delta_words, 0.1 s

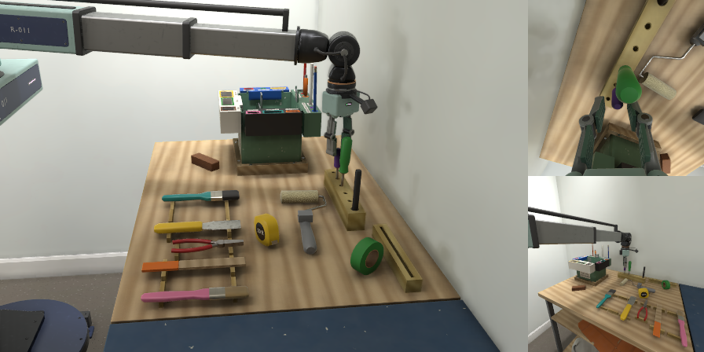R 176 435 1148, 1 100 -1, -82 1 -58, 33. Base. Camera 560, 0 41 91, 100 0 0

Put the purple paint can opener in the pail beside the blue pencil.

R down 18 near 1 tipaway 0
